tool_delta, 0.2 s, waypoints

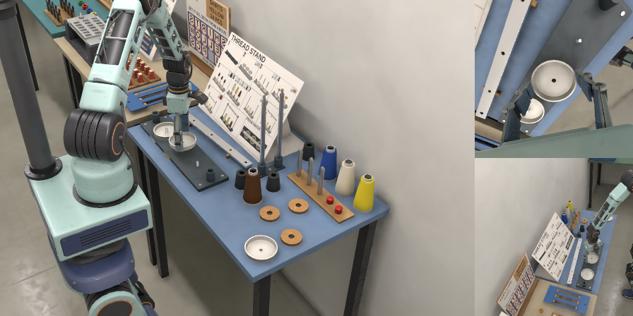R -179 1083 1495, 0 100 -1, -13 -1 -99, 86. Base. Camera 1151, 0 62 79, 100 0 0

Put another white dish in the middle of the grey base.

R492489502501500500494 B500500500
